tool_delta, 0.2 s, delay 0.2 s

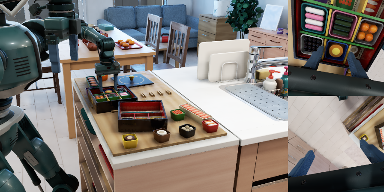R -209 231 836, 0 100 0, 18 0 98, 110. L -167 523 1431, 0 100 0, -94 1 -35, 58. Base. Camera 590, 0 37 93, 100 0 0

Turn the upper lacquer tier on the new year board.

L528494462500500503518 B500500500
